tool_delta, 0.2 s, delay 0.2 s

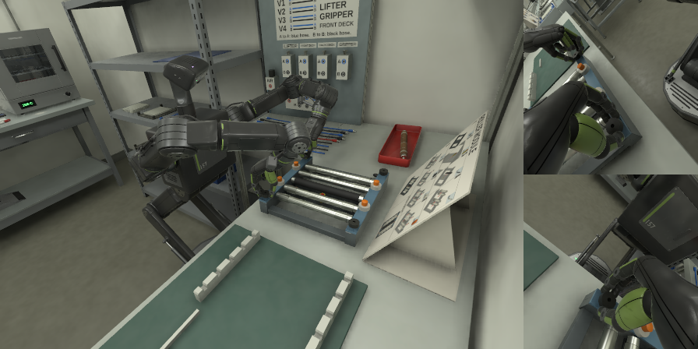R -41 481 670, -1 100 -1, -85 0 52, 18, tips 16 29 124, 25 61 126, 6 63 125, -10 42 56, -22 42 51. L 119 479 896, 0 100 0, 71 0 71, 18, tips 16 -30 124, 23 -63 125, 6 -63 125, -10 -42 56, -22 -41 51. Base. Camera 552, -6 52 85, 99 11 0

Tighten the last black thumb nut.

R500500500500499603485t502515496i498491497m499492497r500500501l500500500 L499500501500501582485t498487497i499507498m500507497r500499499l500500500 B500500500
